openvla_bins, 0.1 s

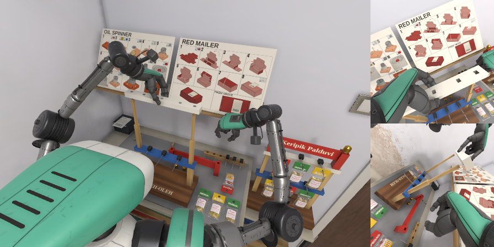R 159 56 773, -1 57 82, -93 -31 20, 15, tips 15 26 124, 15 69 125, 7 43 74, -10 40 66, -21 39 60. L -90 -94 721, 27 84 47, -37 54 -75, 28, tips 15 -24 124, 23 -67 125, 7 -67 125, -10 -42 56, -22 -41 51. Base. Camera 841, 3 -81 -59

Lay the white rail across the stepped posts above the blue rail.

128 128 128 128 128 128 39 128 128 128 128 128 128 128 128 128 128 128 128 128 128 128 128 129 129 128 128 128 35 128 128 128 128 128 128 128 128 128 128 128 128 128 128 128 128 128 128
